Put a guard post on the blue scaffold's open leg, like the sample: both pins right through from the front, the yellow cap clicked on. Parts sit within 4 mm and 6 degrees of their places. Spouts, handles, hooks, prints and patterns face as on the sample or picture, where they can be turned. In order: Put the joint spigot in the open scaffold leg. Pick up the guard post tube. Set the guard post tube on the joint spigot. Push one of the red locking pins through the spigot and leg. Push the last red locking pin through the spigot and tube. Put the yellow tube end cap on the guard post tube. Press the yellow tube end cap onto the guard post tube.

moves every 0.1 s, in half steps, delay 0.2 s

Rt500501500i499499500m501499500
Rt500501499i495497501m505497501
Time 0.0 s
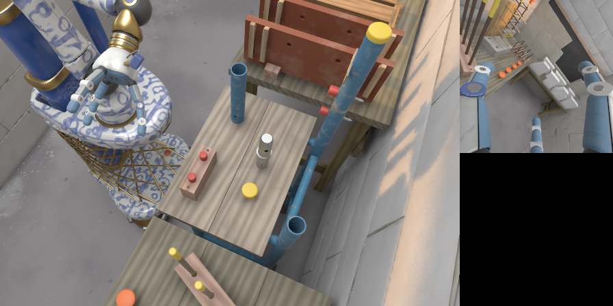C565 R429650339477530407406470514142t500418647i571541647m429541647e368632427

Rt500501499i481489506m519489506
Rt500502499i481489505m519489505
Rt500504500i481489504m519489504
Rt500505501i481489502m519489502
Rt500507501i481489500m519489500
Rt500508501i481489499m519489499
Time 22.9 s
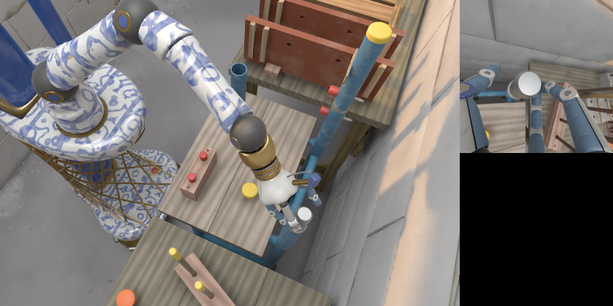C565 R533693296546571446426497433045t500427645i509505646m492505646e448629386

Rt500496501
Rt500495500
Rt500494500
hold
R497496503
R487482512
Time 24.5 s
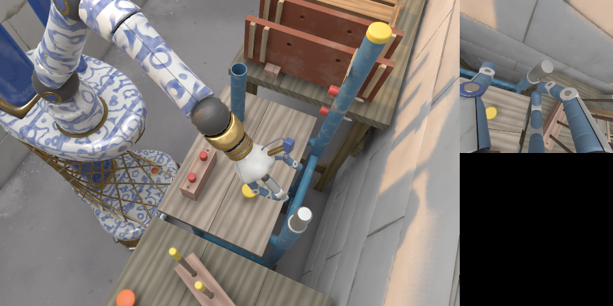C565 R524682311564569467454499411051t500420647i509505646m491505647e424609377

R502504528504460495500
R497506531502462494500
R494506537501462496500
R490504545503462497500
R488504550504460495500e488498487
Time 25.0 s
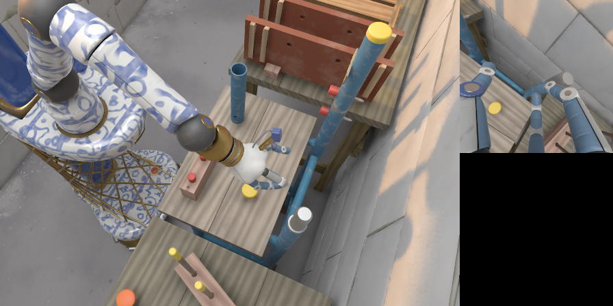C565 R524683320574567491488500401051t500420647i509505646m491505647e417607365

R484506555504460495500
R482508561503462497500
R476508567503462497500
R474506573503462497500
R470506580503462497500
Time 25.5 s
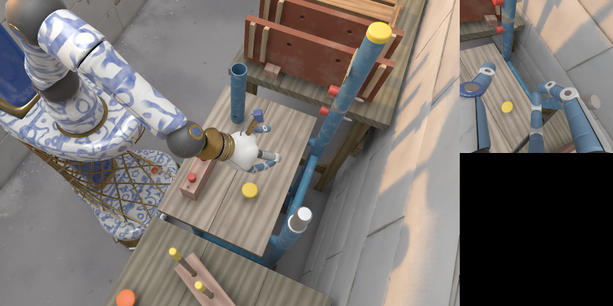C565 R520685337574564519524501403051t500420647i509505646m491505647e413606363

R468506586501462498500
R465506592501462498500
R464506593503462497500
R464506596503460497500
R464508596501460498500
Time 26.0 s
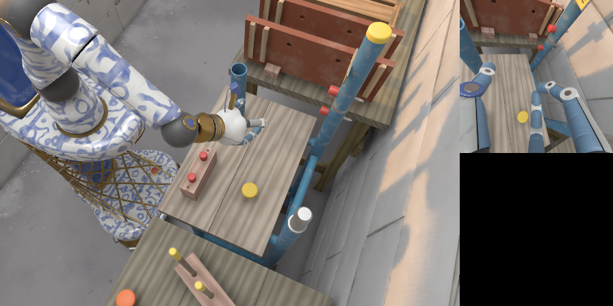C565 R510686361565561544556500417051t500420647i509505646m491505647e410604365

R464506593501462498500
R465506586503466497500
R472504569501472498500
R481504550501480498500
R491502526503488500500
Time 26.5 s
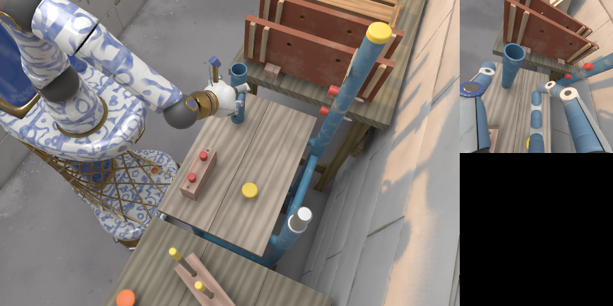C565 R501688385549560563579499439051t500420647i509505646m491505647e409603369

R498500506502496501500
hold
hold
R500500500
hold
hold
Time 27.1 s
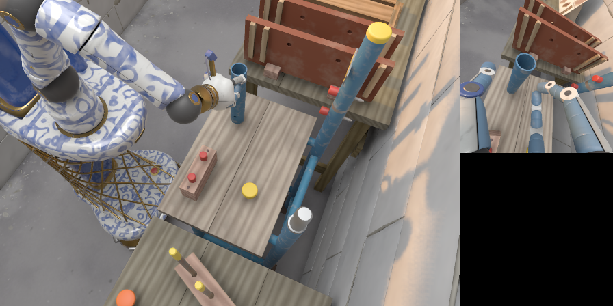C565 R500688389546559566582499443051t500420647i509505646m491505647e409603369

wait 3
R500500500
hold
hold
R506512511
R512526523
R518536534
R518542540498500499500
R518544540498502499500
R517540539
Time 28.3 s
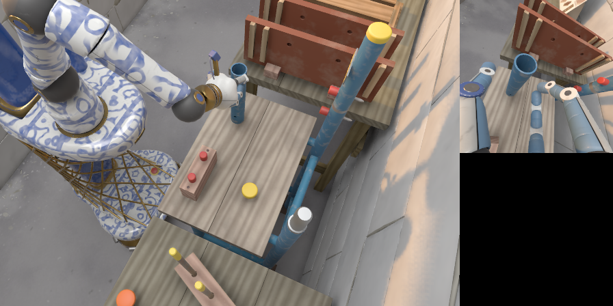C565 R503694395546559566582499443051t500420647i509505646m491505647e415606367

R515532532
R511522520
R505512510
hold
hold
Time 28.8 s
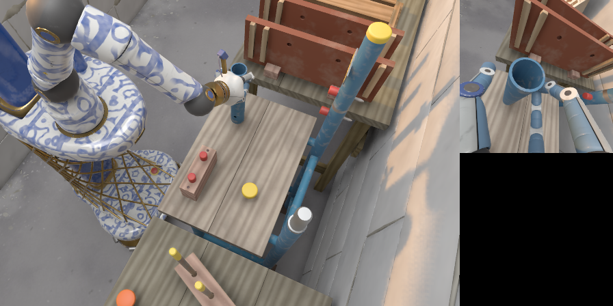C565 R507704403547559566582499443051t500420647i509505646m491505647e421609367

hold
hold
Rt500516500
Rt500522500
Rt500521499
R499498502t500516499
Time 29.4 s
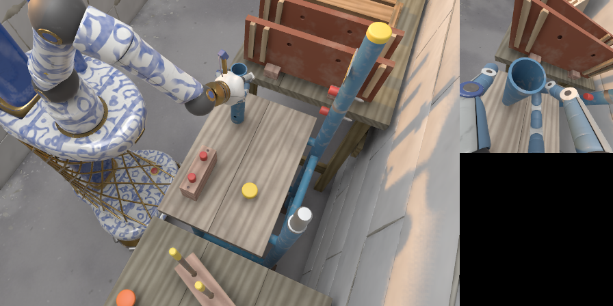C565 R507704403547559565582499443041t500434648i509505646m491505647e421609367

Rt500514500
Rt500507500i492495496m509494495
Rt500517498i479487484m523486483
Rt500528494i469480471m532479470
R500500500t500533493i470481471m530481471
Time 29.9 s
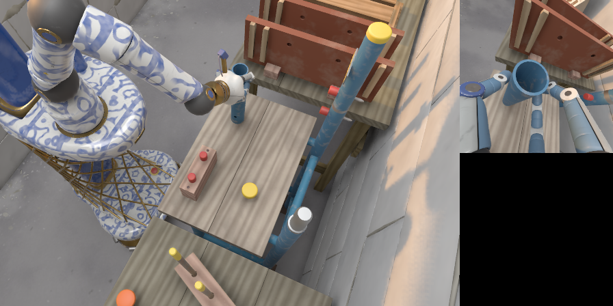C565 R507704403547559566582499443029t500446647i506505645m494505646e421609367

Rt500534493i469482472m531481471
R500496500t500534492
R500480497
R501460496500502500500
R502438483500510500500m532481470
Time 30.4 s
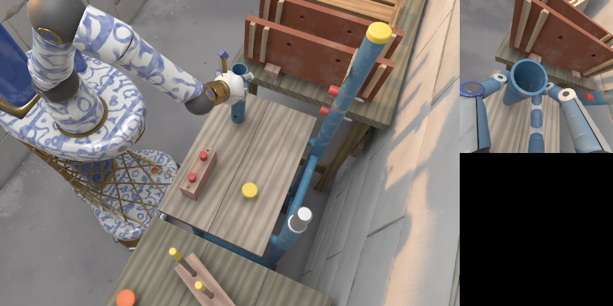C565 R507702403547560565582499443027t500447646i504504645m495504645e420608367

R502426464500518500500i470481471
R503424444501526498500
R505430433503532500500
R508432430502536501500
R511432430500538500500
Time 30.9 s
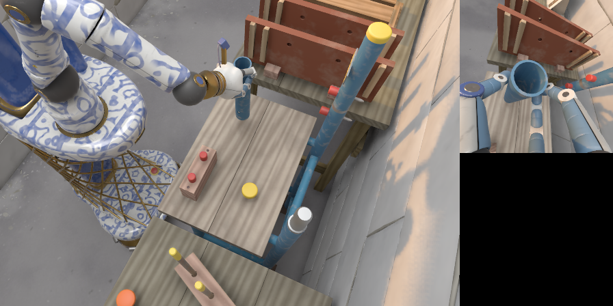C565 R508684391559559555569498428027t500448646i504504645m495504645e407601373

R511432430501536498500
R511434430501536498500
R512434428500536500500
R516434427500536500500
R520436425501536498500
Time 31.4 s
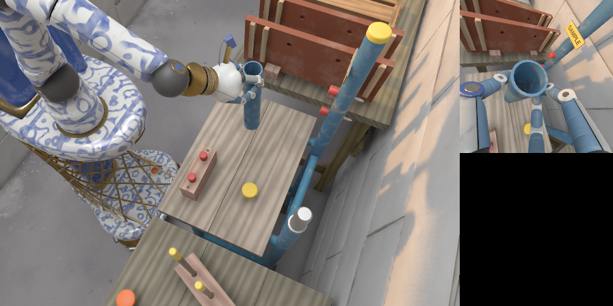C565 R512667371574559532541498409027t500448646i504504645m495504645e396598378

R523436425501538498500
R526436422501538498500
R530440423501536498500
R533444423501536498500
R534442421500536500500
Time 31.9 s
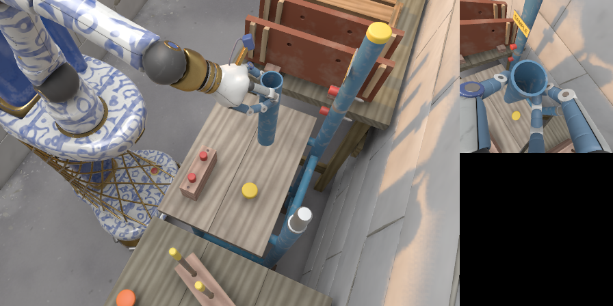C565 R519650349581559506508499400027t500448646i504504645m495504645e396598378

R537444421500534500500
R541446422501534498500
R544448422501534498500
R544448422500534497500
R543450423500534497500
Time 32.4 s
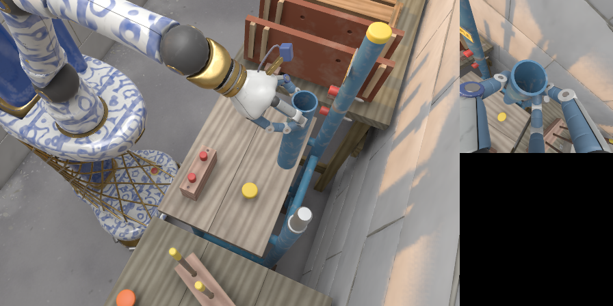C565 R530636327578559480476500403027t500448646i504504645m495504645e408601374

R541450425500534497500
R536456434498530499500
R530462444498524499500
R521472463500516497500
R513482476500510497500
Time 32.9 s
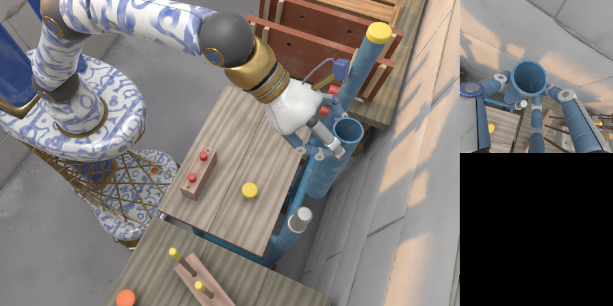C565 R540624307569559459449500414027t500448646i504504645m495504645e429613368

R504488490500506497500
R500494497
hold
hold
hold
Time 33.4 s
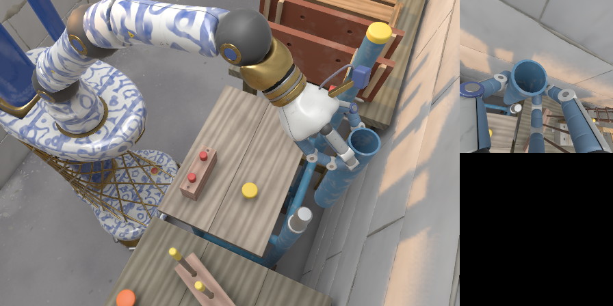C565 R542622304568559456445500416027t500448646i504504645m495504645e433617366

R490496494
R479496487
R467498480500498500500
R463498476
R463502476
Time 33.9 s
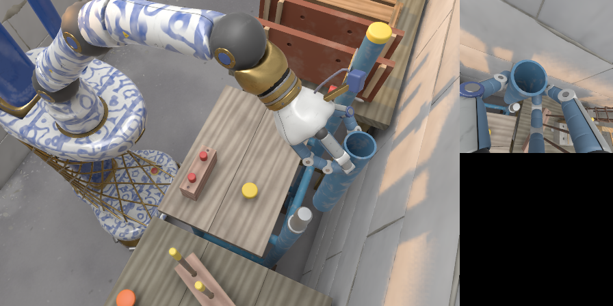C565 R539622301568558456446500416027t500448646i504504645m494504645e430615366

R467504480
R476508485
R485512493
R491516498
R497518500
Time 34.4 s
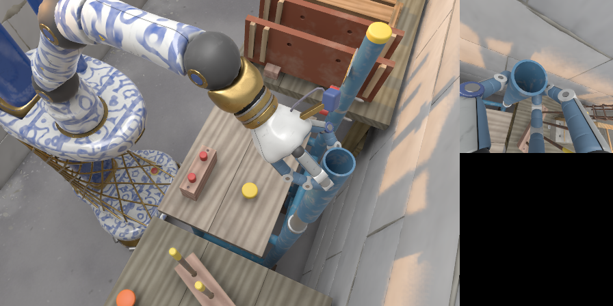C565 R532625296568558456446500416027t500448646i504504645m495504645e423610366

R499518502
R497518500
R496508502
hold
hold
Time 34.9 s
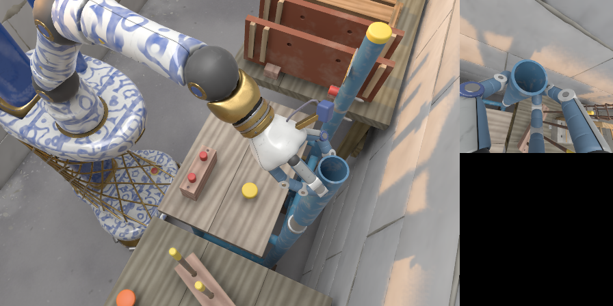C565 R531631295568559456446500416027t500448646i504504645m495504645e422609367

hold
R499496502501498498500
R499500502
R501520498
R503542497
R503558497
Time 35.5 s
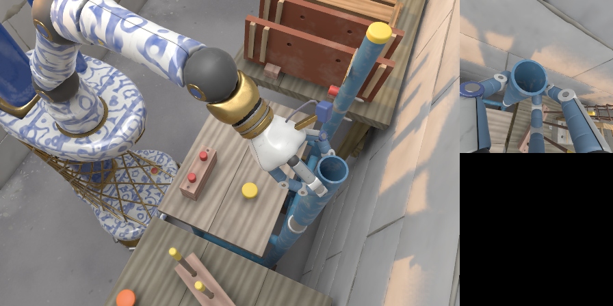C565 R531631295568558456446500416027t500448646i504504645m495504645e422609367

R500560500
R499552502
R499540502
R499520502
R497504503
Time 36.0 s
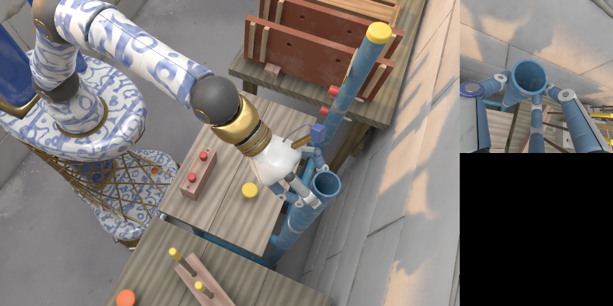C565 R532647295568558456446500416027t500448646i504504645m495504645e422609367

hold
hold
hold
R500500500t500489501i504501502m496501502
Rt500496502
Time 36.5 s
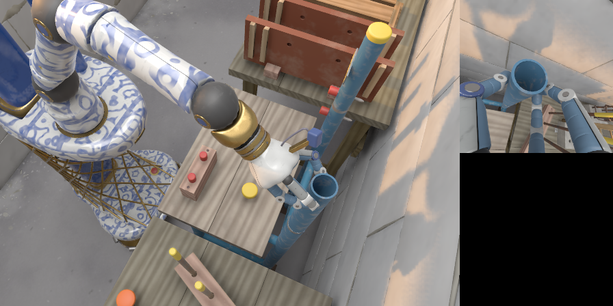C565 R532649295569558456446500416027t500448646i505504645m495504645e422609367

Rt500497502m497501501
R500502500t500497502
Rt500494501i501500500m499500500
Rt500492501
Rt500491500m499500500
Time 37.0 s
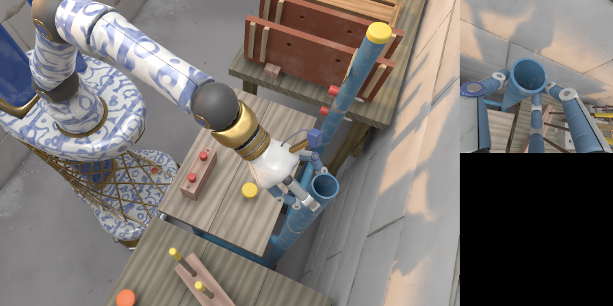C565 R532649295569558457446500416036t500441649i508505647m492505647e422609367

Rt500491500m499499500
Rt500491499
Rt500491498
Rt500491498m500499500
Rt500492498m501499500
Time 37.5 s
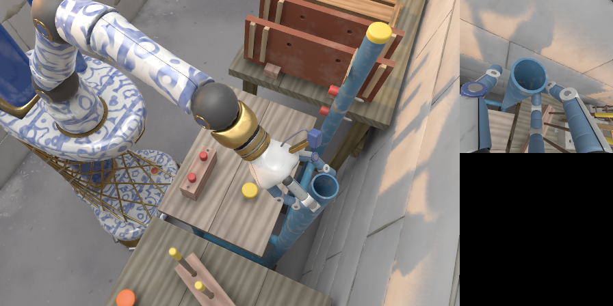C565 R532649295569558457446500416046t500427649i509505647m491505647e422609367

R497496503t500502500i512507500m501500500
R484484510t500520500i518510500
R466470521t500521500
R446460535502502501500t500519499
R434466543505504504500t500515499
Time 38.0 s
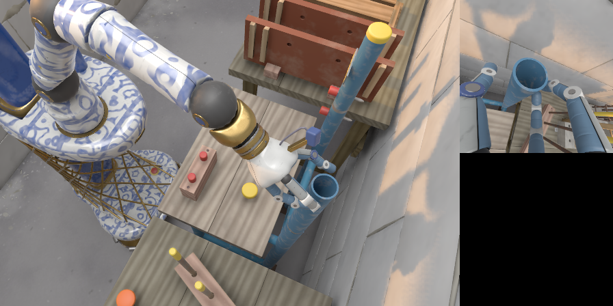C565 R530647296569558457446500416051t500432648i520512647m491505647e418607369

R435508541511510509500t500514499
R442554537518516516500t500511500
R448580532522520517500t500512500m499500500
R450586530522520517500t500512500
R450586530522520517500t500512500
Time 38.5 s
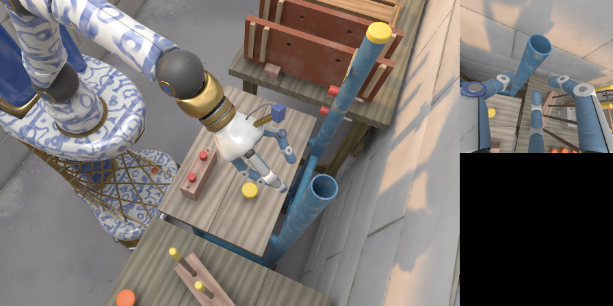C565 R513650307560567457439504421041t500455647i527515647m492505647e407601377

R451584532523520520500m482510500
R451584532523520520500
R451582535522520517500
R450582533522520517500
R450582536522518517500
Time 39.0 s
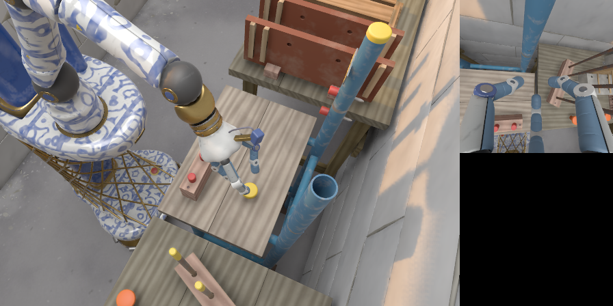C565 R499674316541584463424509435043t500468647i527515647m478513647e407600379

R449582538522518517500
R449580538521518516500
R450580539521518516500
R449578540521518516500
R449578540521518516500
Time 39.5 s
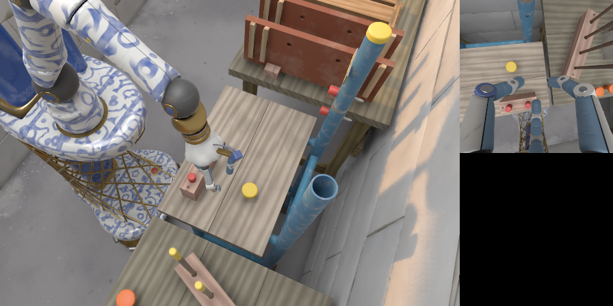C565 R485697326522594476413508452046t500469647i527515647m473515647e410602379

R449578540521518516500
R453574539521518516500
R454570537519516514500
R464556529516512512500
R474538520512508508500
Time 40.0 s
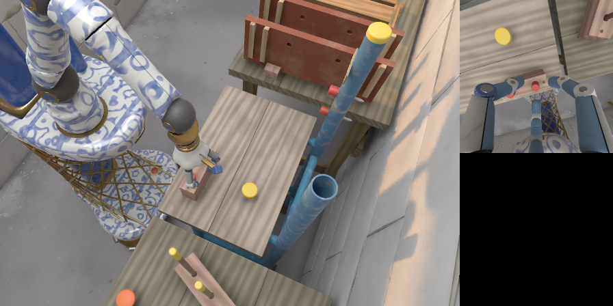C565 R471719338506600493405503469046t500469647i527515647m473515647e417605378

R486520509
R495506503502502501500
hold
hold
hold
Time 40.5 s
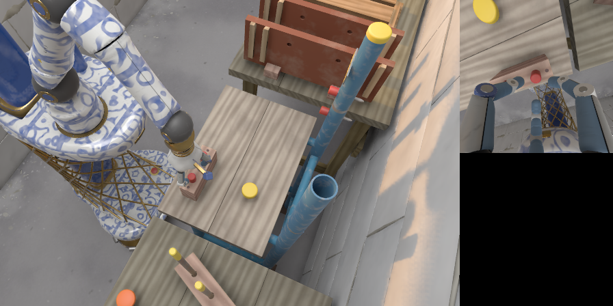C565 R466726342500600499403500474046t500469647i527515647m473515647e420606376

R501524498
R504550498
R504554498501498498500
R501544498
R498524499
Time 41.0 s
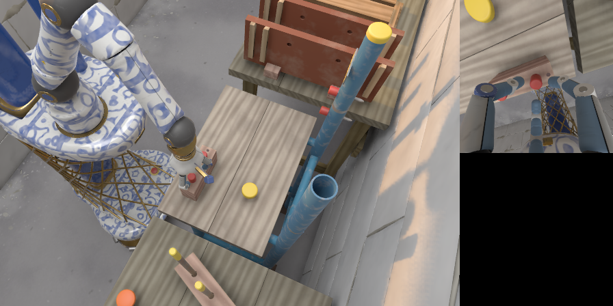C565 R467735342500600500404500473046t500469647i527515647m473515647e425610374

hold
hold
hold
Rt500504500i497498500m503499500
Rt500509500i492496500m508496500
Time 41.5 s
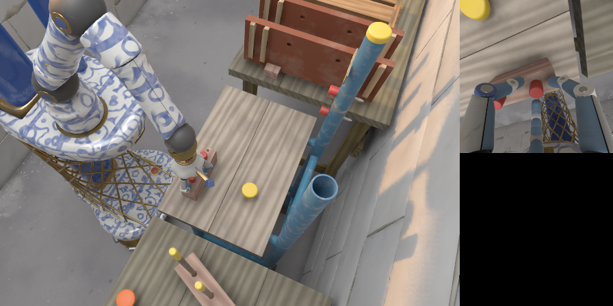C565 R466738341501600500404501473046t500469647i527515647m473515647e427611373

Rt500513500i489494500m511494500
R500500500t500513500i489494500m511494500
Rt500504498i495497498m505497498
Rt500513494i484491491m516491491
Rt500520488i474485482m525485482
Rt500526485i468482476m531482476
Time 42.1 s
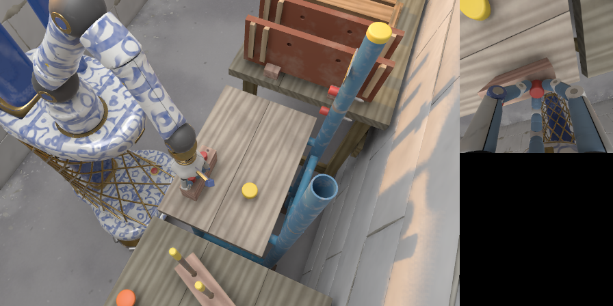C565 R466738341501600500404501473021t500482646i516509647m484510647e427611373

Rt500526484i467481474m532482475
Rt500526484m532482475
hold
hold
R500474500
R500446500
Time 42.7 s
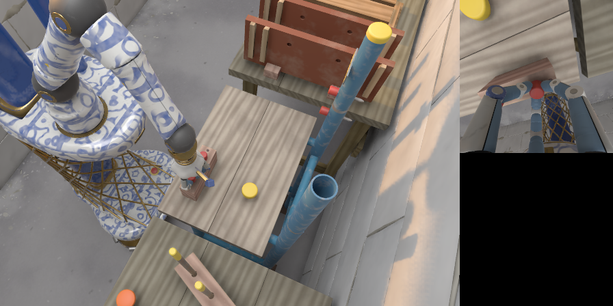C565 R466738341501600500404501473017t500484645i515509645m485508645e427611373

R499424502
R501412498498500499500
R509424492494498492500
R516450488486494485500
R522478484480492477500
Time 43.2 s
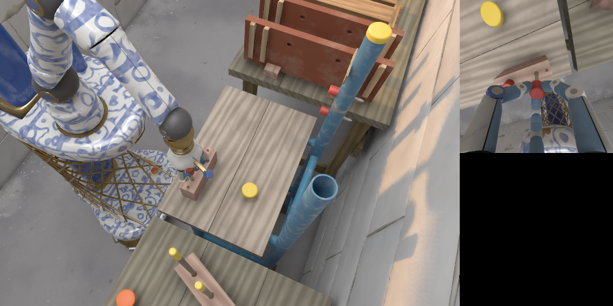C565 R467719341504600498404504472017t500484645i515509645m485508645e414603378

R524498484478490473500
R524506481478490473500
R524506481478490473500
R526506483478490473500
R526506483477490472500
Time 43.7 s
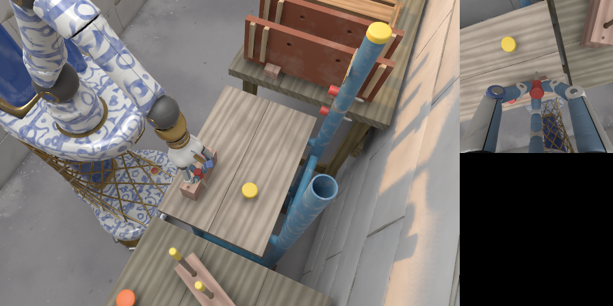C565 R475717335528594480410519462017t500484645i515509645m485508645e409601380

R524508481477490472500
R523508483478492473500
R524508481478492473500e525510487
R524508481477490472500e535516488
R524508481477490472500e543522484
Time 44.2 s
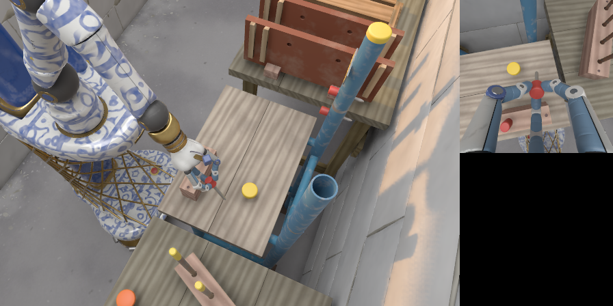C565 R482718330553577465420531449017t500484645i515509645m485508645e412602377

R524508481480490472500e551528481
R524508481480490472500e559534477
R526510483477490472500e563542476
R527510481477490472500e566550473
R526508480477490472500e567556471
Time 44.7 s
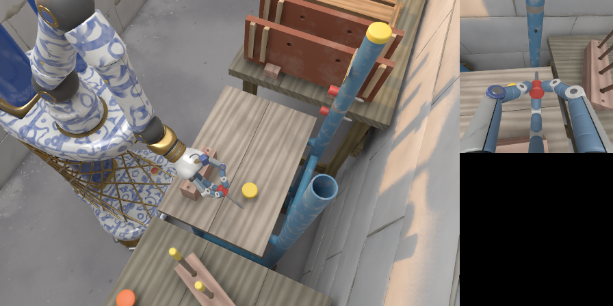C565 R490720324573552457434538435017t500484645i515509645m485508645e426611372

R526506480477490472500e567562468
R526508480478490470500e566570467
R526508480480492472500
R526508480478492473500
R527508478478490473500
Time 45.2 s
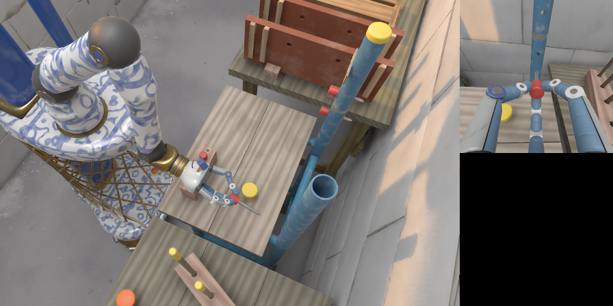C565 R498721319587522456451538422017t500484645i515509645m485508645e443628364

R531510477480492474500
R535508478486494483500i468480474m533483475
R536508483494498492500
R522504490498500496500
hold
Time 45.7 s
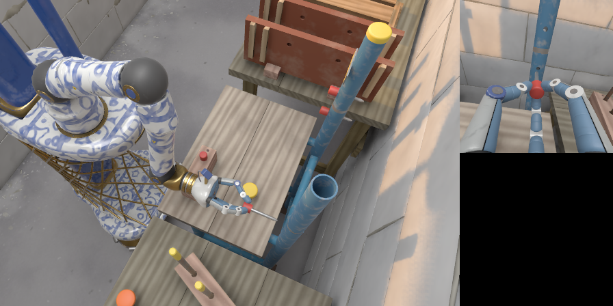C565 R507723313592500460462534414017t500484645i515508645m486509645e452644357

R500498500
hold
hold
hold
R509502492498500499500
R519502484e506512500
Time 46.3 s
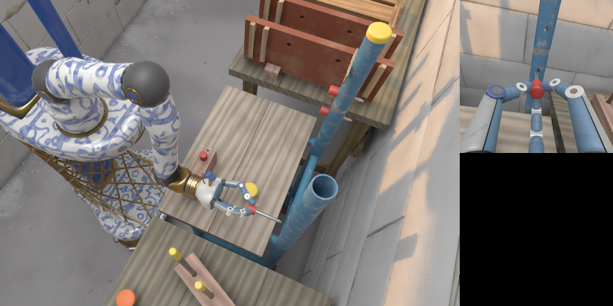C565 R508723313592499460462534414017t500484645i515508645m486509645e452645357

R524502484498502499500e507510504
R527500487e503506500
R533500486e503506500
R539498483e503508500
R543498481e503508500
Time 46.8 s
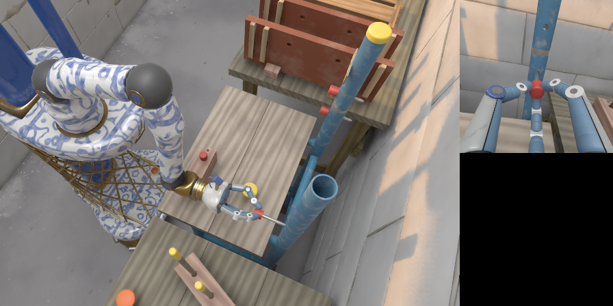C565 R514723309591498459462533414017t500484645i515508645m486509645e453647357

R544500480e504510498
R540500482e504510498
R532500485e503508500
R518500492
Ri467481473m531482476
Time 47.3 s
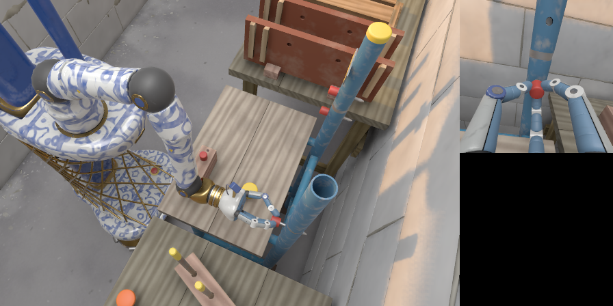C565 R525723304591497459462533414017t500484645i515508645m486509645e454650357

hold
R500498500
Rt500520489i474484482m525486484
R500500500t500507497i490494496m509495496
Rt500499500i501500500m500501500
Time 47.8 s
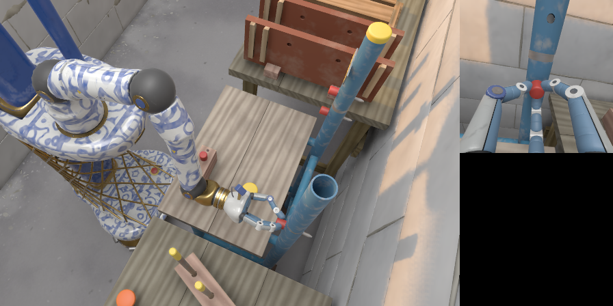C565 R527723303591498459462533414017t500484645i515508645m486508645e454650357

Rt500499500i501500500m499500500
Rt500499499i501501499m499501499
Rt500498499i501501499m499501499
Rt500494500i504503500m495503500
Rt500488501i510506500m490506501
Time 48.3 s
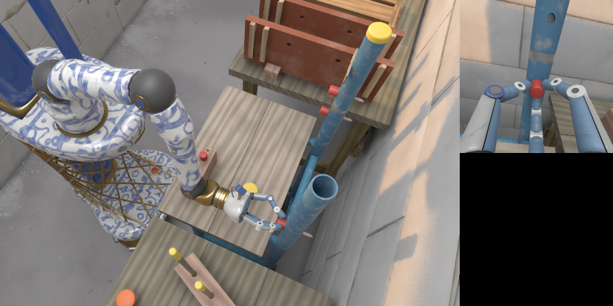C565 R527723303591498459462533414023t500481645i517510646m483510645e454650357

Rt500490501i509505501m491505501
hold
hold
hold
hold
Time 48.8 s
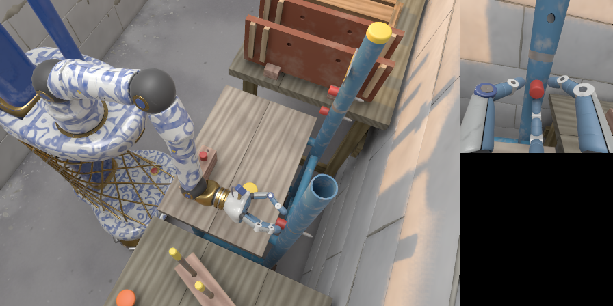C565 R527723303591498459462533414045t500470646i527515647m474515646e454650357

hold
R496500502
R477500512
R455498522502500501500
R446496532506502511500
R446498538513502522500
R456498539516504527500e472430532
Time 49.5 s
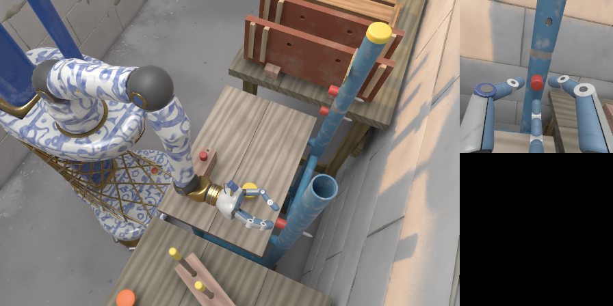C565 R519723307591502458460534415045t500470646i527515647m474515646e452645358

R466496536519504530500e467426538
R470496535519504533500
R470498535519504533500
R470498535519504533500
R470496535519504533500
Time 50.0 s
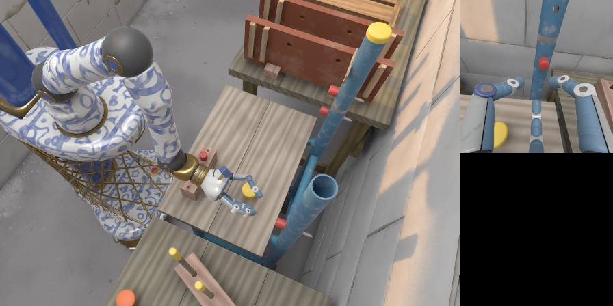C565 R508724317584534458448535422045t500470646i527515647m473516646e443626366

R470496538519504533500
R470498538520506535500
R469498536520506535500
R467498541519504533500
R467498541519504533500
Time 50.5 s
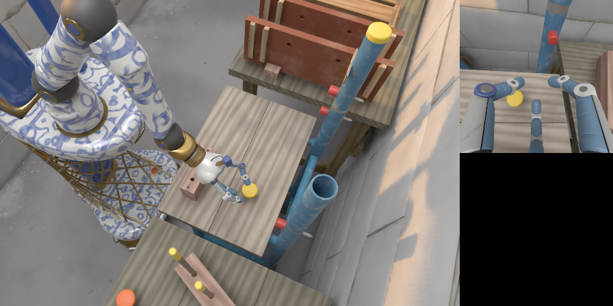C565 R499724328567565464434530431045t500470646i527515647m473516646e428612374

R466500542519504533500
R466500542519506533500
R466500542519506533500
R466502545521504534500
R465502546521504534500
